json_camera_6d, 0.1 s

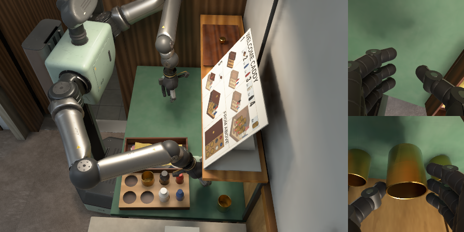R 135 250 1267, 50 44 75, -25 -76 60, 51, tips 0 -34 146, 23 35 147, 0 35 148, -23 35 147. L -18 -97 1471, 0 62 78, 31 74 -59, 26, tips 0 22 145, 23 -21 147, 0 -21 147, -23 -21 146. Base. Camera 2065, 0 -62 -78
{"right": {"position": [0.135, 0.250, 1.267], "rotation": [-0.830, 0.489, 0.267, -0.251, -0.756, 0.605], "gripper": 0.051, "thumb": [0.000, -0.034, 0.146], "index": [0.023, 0.035, 0.147], "middle": [0.000, 0.035, 0.148], "ring": [-0.023, 0.035, 0.147]}, "left": {"position": [-0.018, -0.097, 1.471], "rotation": [0.950, -0.245, 0.194, 0.313, 0.743, -0.592], "gripper": 0.026, "thumb": [0.000, 0.022, 0.145], "index": [0.023, -0.021, 0.147], "middle": [0.000, -0.021, 0.147], "ring": [-0.023, -0.021, 0.146]}, "base": [0.000, 0.000, 0.000]}

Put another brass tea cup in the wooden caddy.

{"right": {"position": [0.123, 0.241, 1.251], "rotation": [-0.827, 0.500, 0.258, -0.268, -0.753, 0.601], "gripper": 0.037, "thumb": [0.000, -0.030, 0.146], "index": [0.023, 0.034, 0.147], "middle": [0.000, 0.029, 0.147], "ring": [-0.023, 0.035, 0.147]}, "left": {"position": [-0.018, -0.097, 1.471], "rotation": [0.950, -0.245, 0.194, 0.313, 0.742, -0.593], "gripper": 0.026, "thumb": [0.000, 0.023, 0.145], "index": [0.023, -0.021, 0.147], "middle": [0.000, -0.021, 0.147], "ring": [-0.023, -0.021, 0.146]}, "base": [0.000, 0.000, 0.000]}
